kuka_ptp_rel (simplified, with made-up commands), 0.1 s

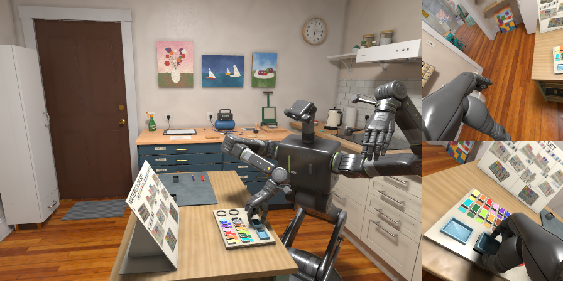R joints 116 10 -108 104 67 -95 133, 516 -18 37, 10 3 -99, 79 -61 6, 20, tips 15 23 124, 15 71 125, 6 45 63, -10 43 56, -22 42 51. L joints 139 60 -65 95 93 -116 36, 414 343 398, 0 0 -100, -100 0 0, 96, tips 15 12 123, 21 -106 124, 4 -106 125, -13 -107 122, -28 -104 102. Torso joints 164. Base. Camera 1378 493 632, -72 -65 -23, -67 74 0

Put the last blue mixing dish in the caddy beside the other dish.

R: PTP_REL {A1 -0.08, A2 0.19, A3 -0.05, A4 0.61, A5 -0.11, A6 -0.15, A7 0.43}
R: GRIP(5.1)
R: SET_thumb({thumb_x 0.0, thumb_y -1.9, thumb_z 1.0})
